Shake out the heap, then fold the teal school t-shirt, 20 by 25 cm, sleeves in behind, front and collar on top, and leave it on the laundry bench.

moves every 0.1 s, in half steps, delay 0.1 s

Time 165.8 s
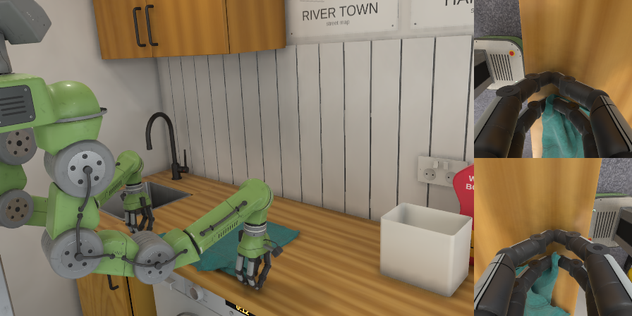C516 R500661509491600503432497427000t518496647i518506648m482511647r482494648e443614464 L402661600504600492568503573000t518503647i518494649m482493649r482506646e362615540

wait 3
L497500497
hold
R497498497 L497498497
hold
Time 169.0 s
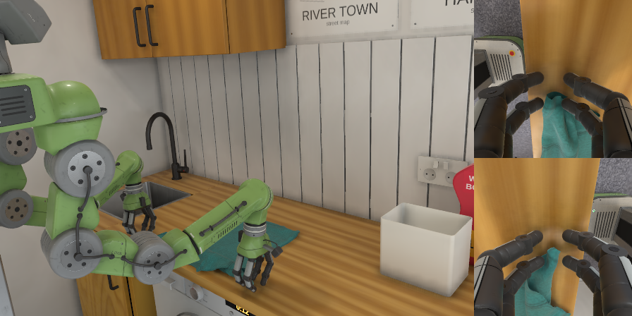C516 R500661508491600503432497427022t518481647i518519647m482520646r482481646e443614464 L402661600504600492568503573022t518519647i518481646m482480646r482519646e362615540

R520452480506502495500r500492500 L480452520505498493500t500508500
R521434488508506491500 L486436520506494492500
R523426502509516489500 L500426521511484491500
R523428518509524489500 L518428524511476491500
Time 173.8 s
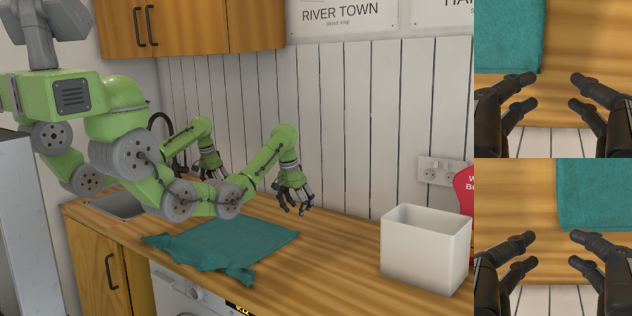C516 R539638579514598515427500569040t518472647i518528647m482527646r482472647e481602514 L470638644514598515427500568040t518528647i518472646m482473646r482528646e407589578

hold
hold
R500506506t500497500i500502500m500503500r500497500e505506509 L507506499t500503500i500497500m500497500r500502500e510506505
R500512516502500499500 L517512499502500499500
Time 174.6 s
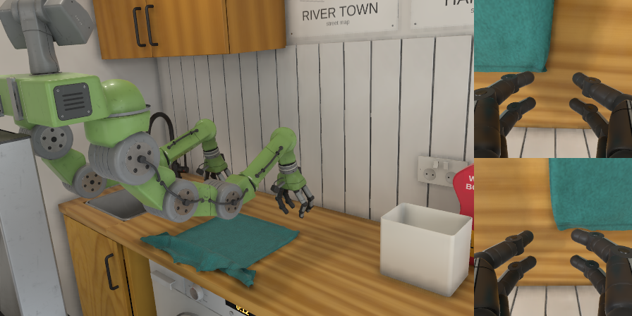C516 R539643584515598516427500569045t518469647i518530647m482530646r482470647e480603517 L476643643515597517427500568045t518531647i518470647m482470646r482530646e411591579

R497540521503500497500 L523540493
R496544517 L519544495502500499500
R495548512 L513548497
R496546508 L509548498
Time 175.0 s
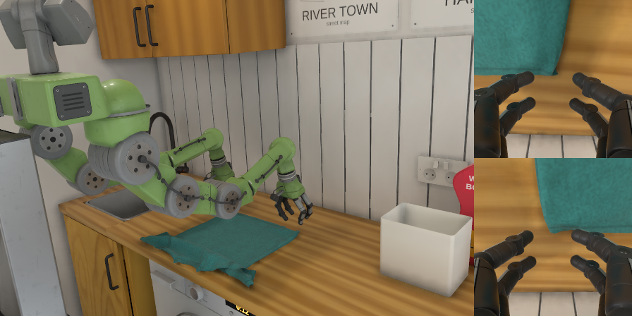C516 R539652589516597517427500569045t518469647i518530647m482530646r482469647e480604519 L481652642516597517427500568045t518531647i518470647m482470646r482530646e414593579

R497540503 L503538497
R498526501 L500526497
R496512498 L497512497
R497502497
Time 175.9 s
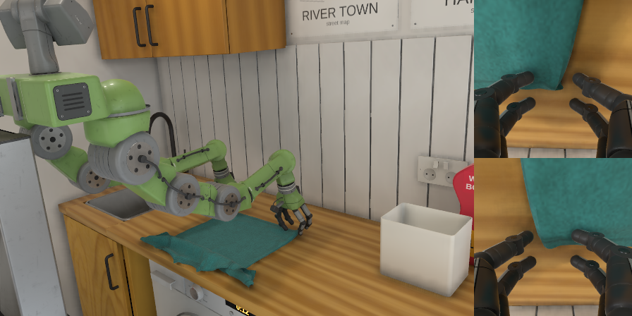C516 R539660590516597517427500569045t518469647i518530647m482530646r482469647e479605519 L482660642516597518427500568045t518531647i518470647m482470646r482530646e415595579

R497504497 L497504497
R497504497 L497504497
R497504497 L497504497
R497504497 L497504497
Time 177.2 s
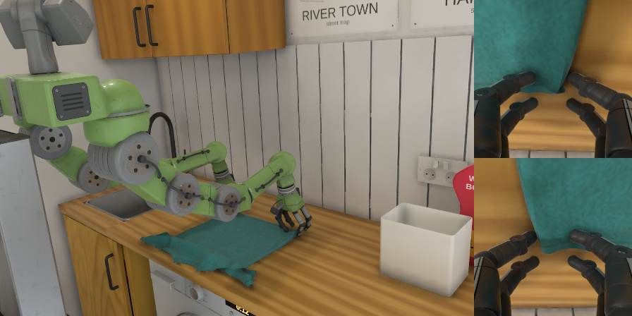C516 R538662590516597518427500569035t518476647i518526646m482526646r482475647e479605519 L483662642517597517427500568035t518524647i518473646m482474646r482525646e415595579

Rt500505500i500495500m500496500r500505500 Lt500495500m500504500r500496500
Rt500505500i500495500m500496500r500505500 Lt500495500i500504500m500504500r500496500
Rt500505500m500496500r500505500 Lt500495500m500504500r500496500
Rt500505500i500496500m500496500r500505500 Lt500495500m500504500r500496500
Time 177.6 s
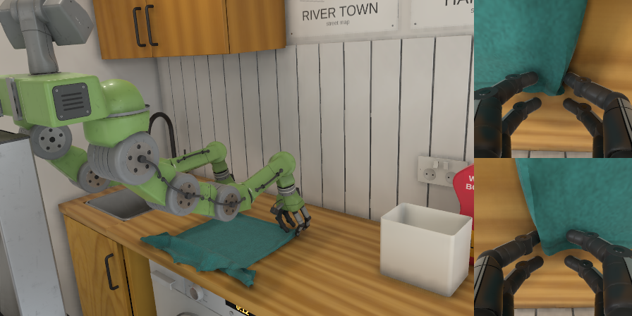C516 R538662590516597518427500569025t518482647i518523646m482521646r482481647e479605519 L483662642516597517427500568027t518518647i518475646m482479646r482520646e415595579

Rt500505500i500496500m500496500r500505500 Lt500495500i500504500m500504500r500496500
Rt500505500i500495500m500496500r500505500 Lt500495500m500504500r500496500
Rt500505500m500496500r500505500 Lt500495500m500504500r500496500
Rt500505500i500495500m500496500r500505500 Lt500495500i500504500m500504500r500496500
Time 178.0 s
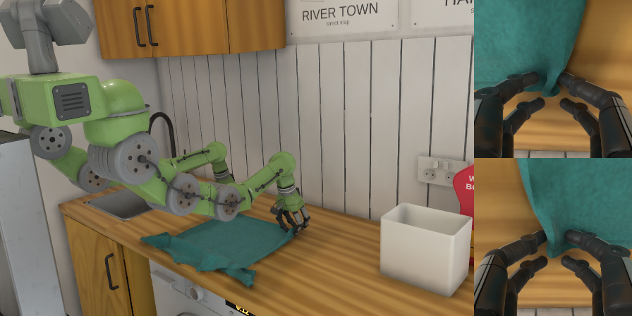C516 R538662590516597518427500569017t518488647i518521646m482517646r482486647e479605519 L483662642516597517427500568019t518512647i518477646m482483646r482516646e415595579

Rt500505500i500495500m500496500r500505500 Lt500495500m500504500r500496500
Rt500506500i500495500m500496500r500505500 Lt500495500m500504500r500496500
Rt500506500i500495500m500496501r500505500 Lt500495500i500504500m500504500r500496500
Rt500506500i500498500m500496501r500505500 Lt500495500m500504500r500496500
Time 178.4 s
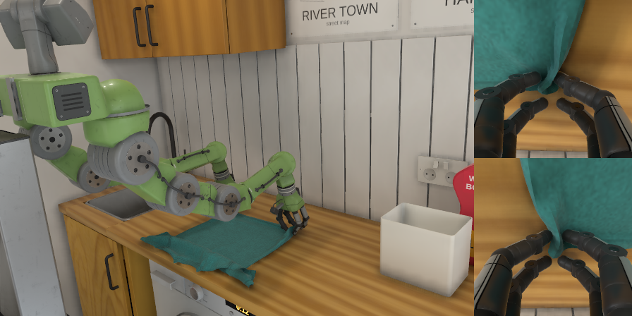C516 R538662590516597518427500569008t518494647i518519647m482512646r482492647e479605519 L483662642517597517427500568012t518506647i518478646m482488646r482511646e415595579

Ri500499500m500495500r500505500 Lt500495500i500504500m500504500r500496500
Rm500494500r500505500 Li500505500m500504500r500495500
Rt500502499m500494499r500505499 Lm500504500r500495500
Rm500493499r500505499 Li500505500m500504500r500495500
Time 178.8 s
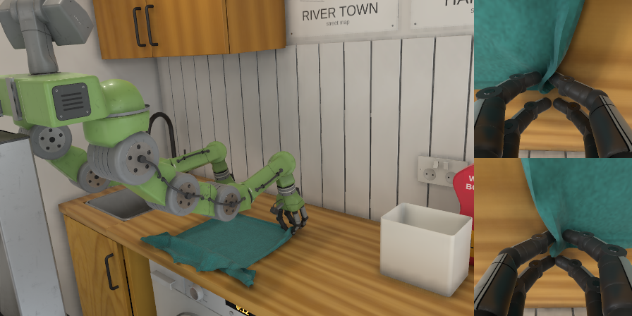C516 R538662590516597518427500569005t518498647i518519647m482509648r482495648e479605519 L483662642517597517427500568006t518501647i518479647m482492646r482507647e415595579

Rm500492499 Li500506500m500505500r500495500
Rm500494498r500503498 Lm500506500r500494500
Rt500510495i500485494m500483491r500517491 Li500501500r500494499
Rt500519489i500472487m500471482r500529482 Lt500498499i500504499m500505498r500495498
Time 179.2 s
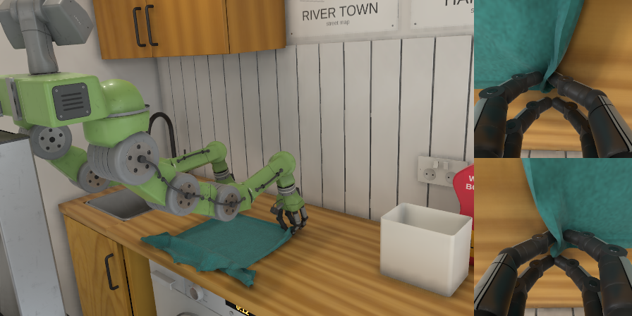C516 R538662590516597518427500569005t518499647i518519647m482507648r482495648e479605519 L483662642517597517427500568004t518501647i518481647m482493648r482506649e415595579

Rt500524484i500463480m500464474r500538473 Lt500489494i500518493m500519490r500481489
Ri500464481m500465475r500537474 Lt500481488i500531485m500531480r500469479
Lt500478485i500537480m500537474r500463473
Rm500465476 Lm500536475r500464474
R500502497 L496500498502500499500i500536481
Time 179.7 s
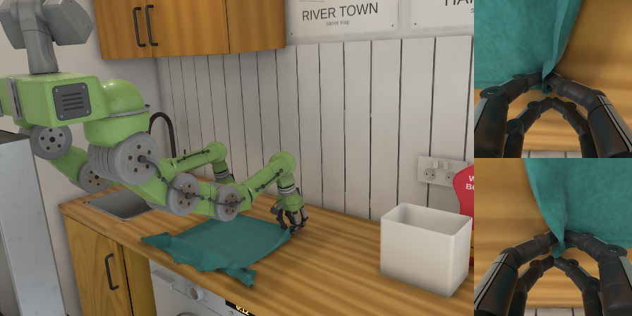C516 R538662590516597518427500569001t518501646i518518646m482506647r482496647e479605519 L483662642516597517427500568000t519498645i518483646m482494647r482504647e415595579

R500498497 L497496500
R500492497500498497500 L498492501502500499500
R503486500503498495500 L503484503503500497500
R504482505506500495500 L505482503506500495500
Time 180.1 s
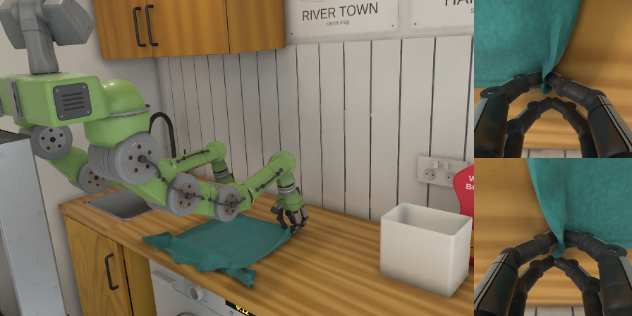C516 R539661590518597518427500568001t518501646i518518646m482506647r482496647e479606518 L483661643518597518427500568000t519498645i518483646m482494647r482504647e414596579

R506484508508502494500 L508484506508500494500
R511488509508500494500 L508490509508500494500
R512492511508500494500 L510490512508500494500
R513494512508500494500 L510494512508500494500
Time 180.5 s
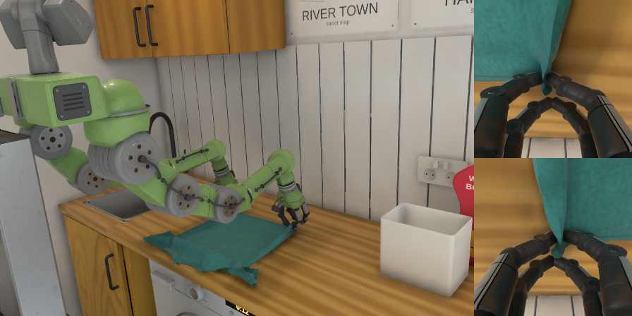C516 R541658593522595523427500568001t518501646i518518646m482506647r482496647e479606518 L485658645522595523427500568000t519498645i518483646m482494647r482504647e414596578

R510496512506500492500 L513494512508500494500
R512496511506500492500 L512496511508500494500
R512494511508500494500 L510496512508500494500
R512496511506500495500 L509498511505500493500
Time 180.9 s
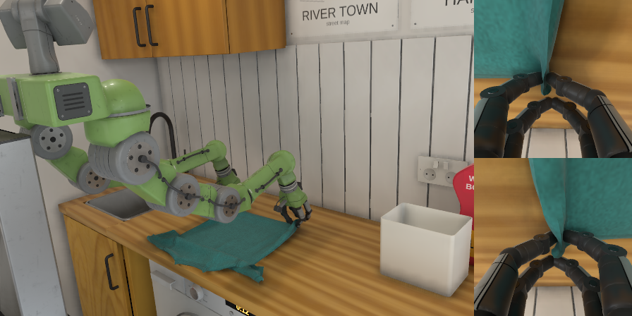C516 R544658596526592528427500568001t518501646i518518646m482506647r482496647e479606518 L488658648526593528427500568000t519498645i518483646m482494647r482504647e414597579

R510496512506500495500 L510494512506500492500
R510496512508500494500 L512496511508500494500
R510498512508500494500 L512498511506500495500
R512498511506500492500 L513496512506500495500
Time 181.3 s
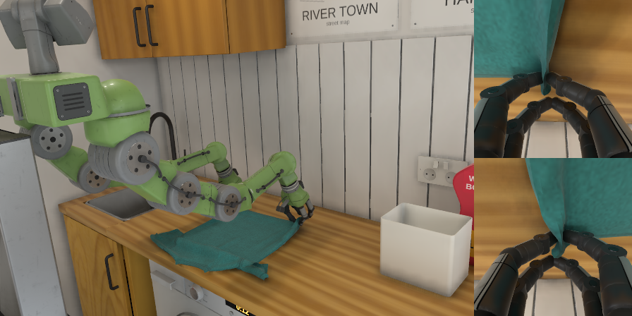C516 R547657599529590532427500568001t518501646i518518646m482506647r482496647e480605519 L491657651530590532427500568000t519498645i518483646m482494647r482504647e415597579

R512498511506500492500 L510498512508500494500
R512498511506500495500 L510498512508500494500
R510496512506500495500 L509498511508500494500
R511496509506500495500 L509496511506500495500
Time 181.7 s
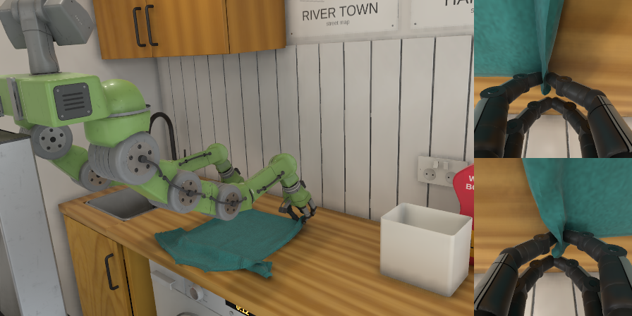C516 R550657602533587536427500568001t518501646i518518646m482506647r482496647e480604520 L494657655533587536427500568000t519498645i518483646m482494647r482504647e416597580

R506498508506500495500 L508498506503500495500
R505498503 L504498505
L500500500502500499500
hold
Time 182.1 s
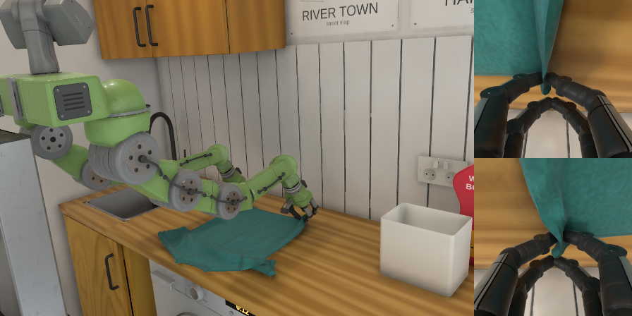C516 R552657604535586538427500568001t518501646i518518646m482506647r482496647e480604520 L496657656535586537427500568000t519498645i518483646m482494647r482504647e416597581

L497498497
hold
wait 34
R496492498 L497492497
R496486498 L499488496
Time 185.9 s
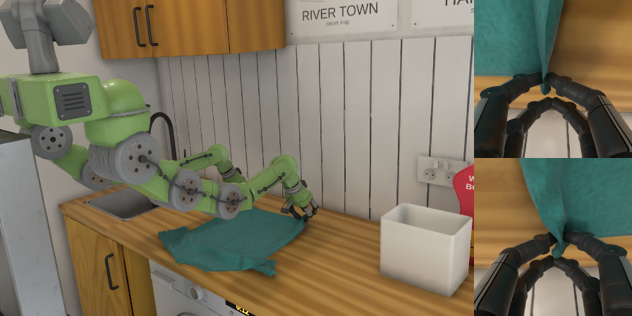C516 R552657604535586538427500568001t518501646i518518646m482506647r482496647e480604520 L496657656535586538427500568000t519498645i518483646m482494647r482504647e416597580

R494480500501498502500 L501480492499502498500
R493478501 L502476490497502497500
R493476504503500503500 L504474492
R491476505 L505476490497500497500
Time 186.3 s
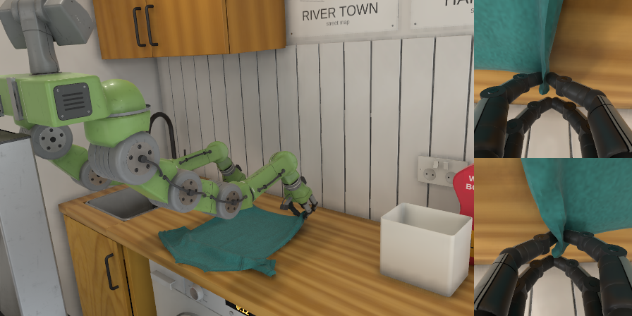C516 R550653605534586539427498568001t518501646i518518646m482506647r482496647e480604520 L497653655537586536427502569000t519498645i518483646m482494647r482504647e416596580

R491476505503498503500 L507478486
R487480506 L508480485497502497500
R485480507503500503500 L510480484497502497500
R484482509503500503500 L510482484
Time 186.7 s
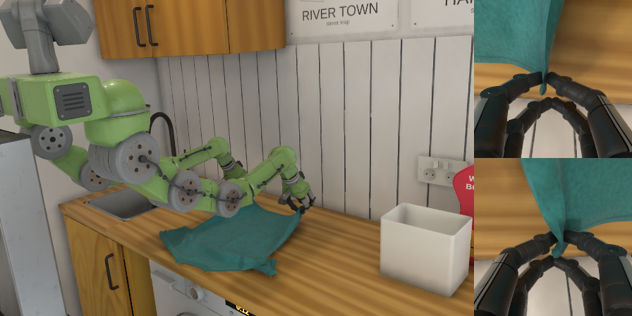C516 R548649606532586540426496567001t518501646i518518646m482506647r482496647e480603520 L499649653539586535428504569000t519498645i518483646m482494647r482504647e416595579

R482484510 L511484483497500497500
R482486513504498502500 L513486484
R482488513 L511488483497502497500
R482490513503498503500 L513490481
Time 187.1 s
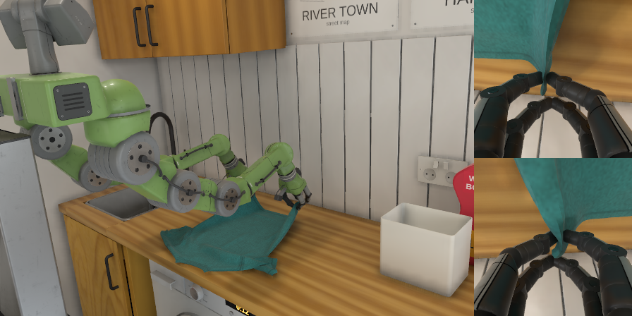C516 R545646609530585542426493567001t518501646i518518646m482506647r482496647e479603521 L502646650540585533428507570000t519498645i518483646m482494647r482504647e417594578

R479492512 L513494481497502497500
R479496512503500503500 L514496480
R479500512504500502500 L514502480497500497500
R479504512 L513504481
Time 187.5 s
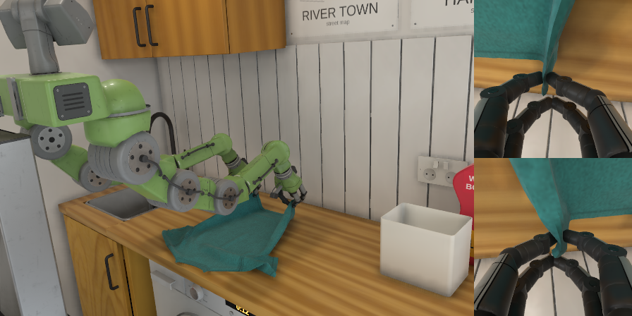C516 R541646612528585544426491566001t518501646i518518646m482506647r482496647e478602522 L505646646542585532429509570000t519498645i518483646m482494647r482504647e418594577

R479508512503498500500 L512508480500500497500
R481510511503498500500 L513508481500502497500
R482512510503500500500 L511512483499502496500
R483512511503500500500 L510510484
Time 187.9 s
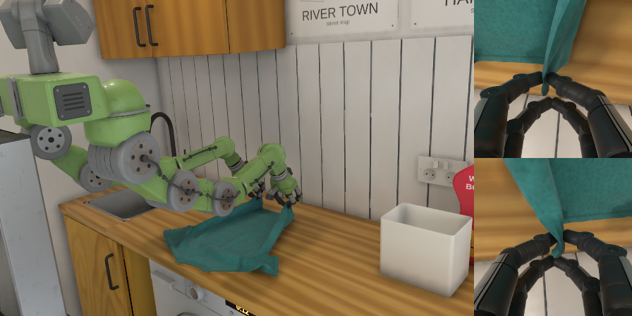C516 R538648615528584546425489566001t518501646i518518646m482506647r482496647e476603523 L509648643544584531430511570000t519498645i518483646m482494647r482504647e419595576

R482514510503500500500 L509514482
R484514509503500500500 L510514484500500497500
R485518507 L508518485
R488518508501498502500 L508518488499500498500
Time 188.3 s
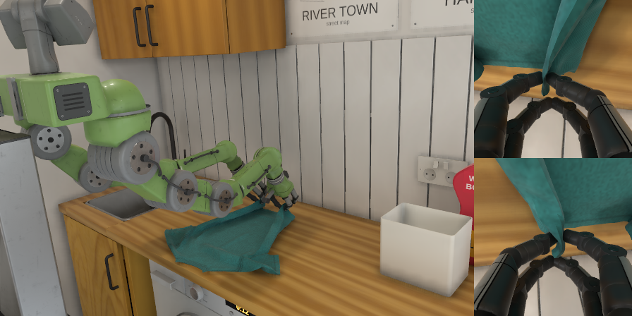C516 R535652618528584547425488565001t518501646i518518646m482506647r482496647e474604524 L511652640545584531430512570000t519498645i518483646m482494647r482504647e420596574

R490518506 L507518489
R491518505501500502500 L505518490499500498500
R491516502 L504516492
R493510501 L502510493
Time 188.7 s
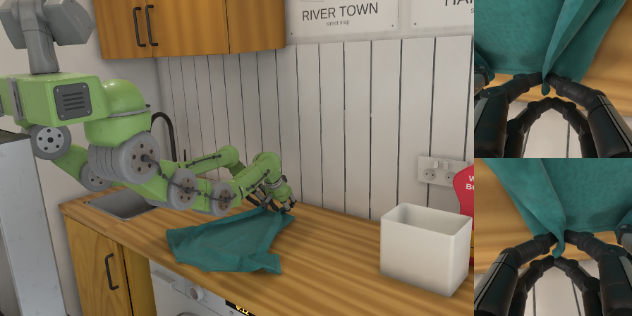C516 R533656619526584547425487565001t518501646i518518646m482506647r482496647e474604524 L513656638546584530430513570000t519498645i518483646m482494647r482504647e421597574

R494504500 L498504494
hold
hold
hold
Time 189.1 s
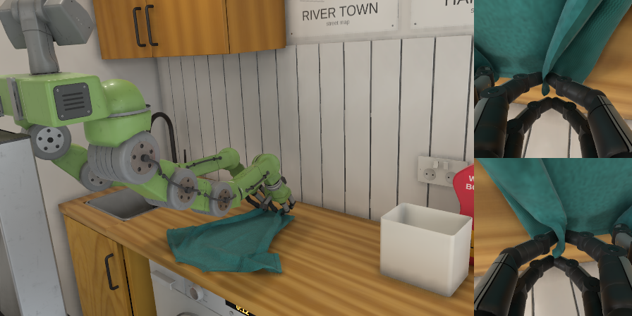C516 R532657620526584547425487565001t518501646i518518646m482506647r482496647e474604524 L513657638546584530430513570000t519498645i518483646m482494647r482504647e421597574

hold
R497502497 L499502498
R499506496 L496506498
R498508494 L495506497
R498504494 L495504497
R497502497 L496502498
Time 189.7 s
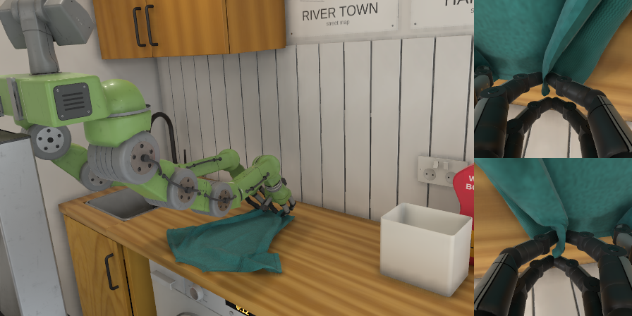C516 R533658619526584547425487565001t518501646i518518646m482506647r482496647e474605524 L513658638546584530430513570000t519498645i518483646m482494647r482504647e421597574

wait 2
L497498497
hold
Rt500520487i500467483m500468478r500533477 Lt500481487i500533483m500533478r500467477
Rt500507494i500477491m500482489r500518488 Lt500494494i500523490m500518488r500482488
Rt500490499i500491498m500501497r500497497 Lt500511500i500508498m500499497r500503497
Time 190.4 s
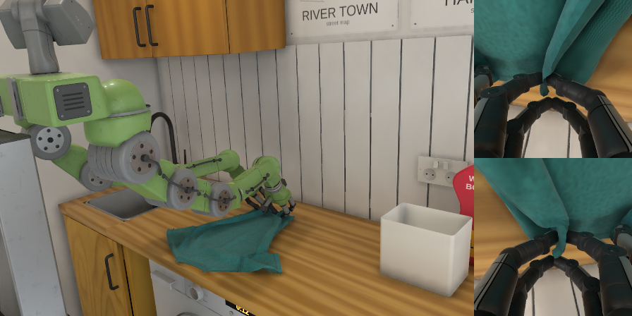C516 R533659619526584547425487565001t518501646i518518646m482506647r482496647e474605524 L513659638546584530430513570000t519498645i518483646m482494647r482504647e421597574

Rt500483501i500498501m500510500r500488500 Lt500517501i500501500m500490499r500512499
Rt500484501i500501501 Lt500517502i500498501
Rt500488501m500508501r500491501
Rt500497500 Lt500503501m500496501r500504501
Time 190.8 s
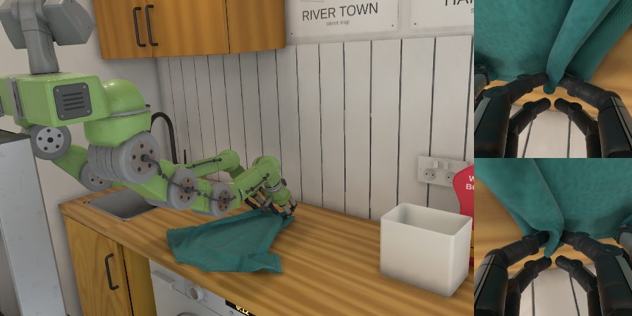C516 R533659619526584547425487565015t518484646i518515646m482514647r482487647e474605524 L513659638546584530430513570015t519516646i518485646m482486646r482514646e421597574

Rt500501500 Lt500499500
Rt501500500i500499500m500499500r500501500
Rt500503499i500493498m500493498r500507498
Rt500506498i500488496m500488496r500512496
Rt500507498i500488496m500488496r500512496
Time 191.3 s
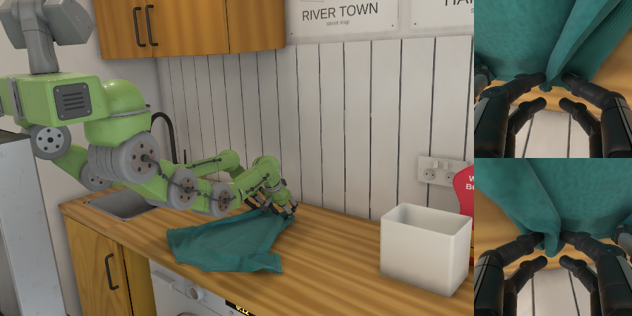C516 R533659619526584547425487565013t519484646i518513646m482512646r482487646e474605524 L513659638546584530430513570017t519516647i518484647m482484647r482516647e421597574

Rt500504499i500494498m500494498r500506498
Rt500501500i500499500m500499500r500501500
Rt500500501i500501501m500501501r500500501
Ri500502501m500501501r500499501
Rt500499500i500502501m500502501r500498501
Rt500499500i500502501m500501501r500499501
Rm500501501r500499501
Rm500501501r500499501
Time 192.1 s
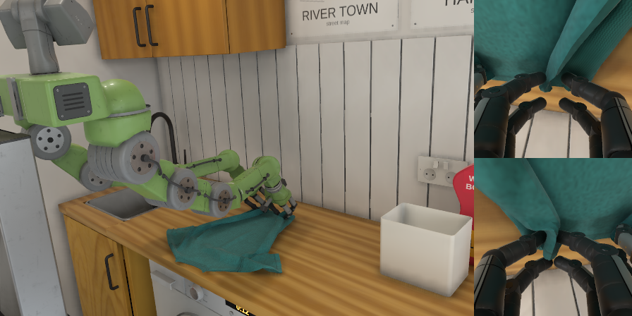C516 R533659619526584547425487565007t519486646i518510646m482509646r482491646e474605524 L513659638546584530430513570017t519516647i518484647m482484647r482516647e421597574

Ri500501501
Rm500501500r500499500 Lt500503500i500497500m500497500r500503500
Rt500497501i500505501m500504501r500496501
Rt500495501i500508501m500508501r500492501 Lm500497500
Rt500495501i500509501m500509501r500491501
Ri500506500m500507500r500493500
hold
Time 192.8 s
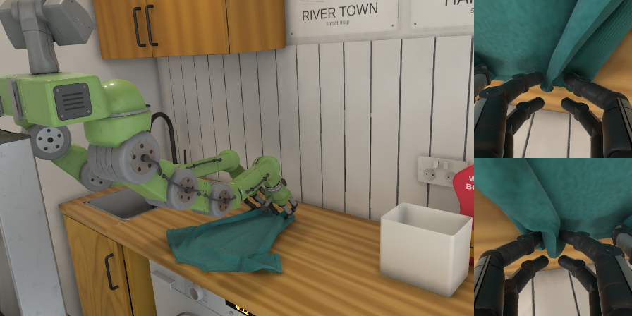C516 R533659619526584547425487565019t519482647i518517647m482517647r482483647e474605524 L513659638546584530430513570022t519519647i518481647m482481647r482519647e421597574

hold
hold
R497496497
R497492497 L496494498
R499488496 L496488498
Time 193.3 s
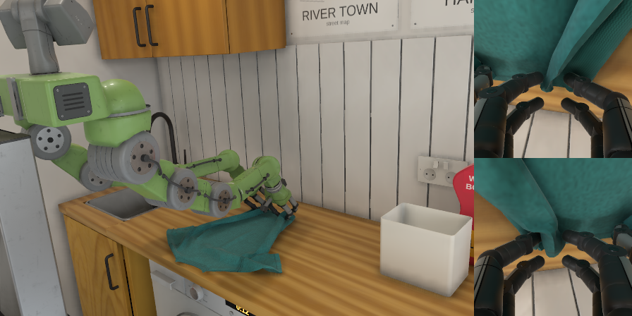C516 R533658619526584547425487565022t519481647i518519647m482519647r482481647e474605524 L513659638546584530430513570022t519519647i518481647m482481647r482519647e421597574

R499484496 L496484498
R499482496 L497480500
R499482496 L497480500
R499482496 L496480498
